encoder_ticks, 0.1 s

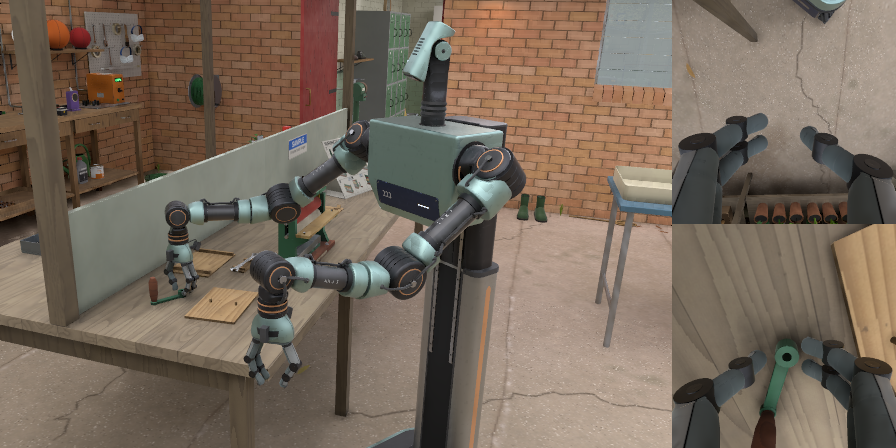R joints 31 36 55 30 -91 -131, 523 -550 29, 0 0 -100, -37 93 0, 33, tips 0 -25 145, 12 24 146, -12 24 146. L joints 44 -10 62 -8 -107 -54, 623 150 110, 0 0 -100, -51 86 1, 30, tips 0 24 145, 12 -23 147, -12 -23 146. Torso joints 741. Base. Camera 1199 1091 800, -58 -75 -31, -80 60 3
2397,2461,2676,2395,1009,555,33,0,-25,145,12,24,146,-12,24,146,2550,1932,2755,1959,836,1429,30,0,24,145,12,-23,147,-12,-23,146,741,0,0,2048

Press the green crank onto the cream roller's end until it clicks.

2396,2455,2663,2390,1024,552,32,0,-25,145,12,25,146,-12,25,146,2549,1932,2755,1959,836,1429,30,0,24,145,12,-23,147,-12,-23,146,741,0,0,2048
